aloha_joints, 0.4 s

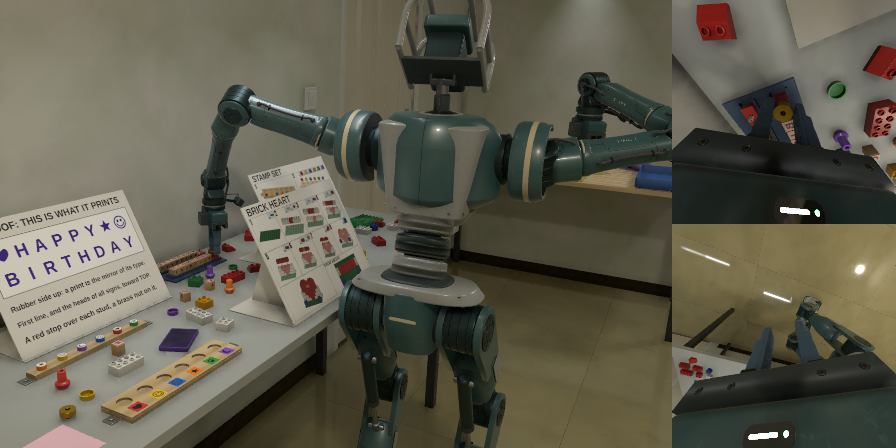R joints 121 71 -91 120 -67 108 114, 339 -301 345, 1 1 -100, -88 -48 -1, 31. L joints 47 120 -108 90 -57 39 -87, 51 670 45, -1 1 -100, -60 -80 0, 27. Torso joints 375. Base. Camera -1436 -425 633, 87 41 -27, 43 -90 2
[0.824, 2.099, -1.882, 1.565, -1.003, 0.677, -1.516, 0.25, 2.105, 1.242, -1.591, 2.099, -1.165, 1.882, 1.991, 0.28, 0.375, 0.000, 0.000, 0.000]

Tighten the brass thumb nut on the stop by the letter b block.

[0.794, 2.094, -1.875, 1.562, -0.971, 0.659, -1.431, 0.38, 2.104, 1.243, -1.591, 2.099, -1.165, 1.882, 1.990, 0.28, 0.375, 0.000, 0.000, 0.000]
